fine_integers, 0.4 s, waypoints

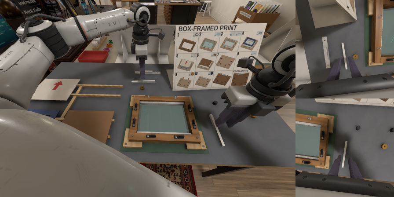R 428 -136 62, 0 0 -100, 41 -91 0, 30. L 554 265 60, 0 -1 -100, -88 -48 0, 30. Base. Camera 139 34 422, 58 28 -77, 44 -90 0
42775,-13648,6172,30696,6507,20,3003,55426,26527,5986,26938,-16023,39,2996,0,0,0

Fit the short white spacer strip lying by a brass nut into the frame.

42770,-13637,6205,30695,6502,21,3003,55523,26409,1357,26938,-16022,33,2996,0,-5,-2
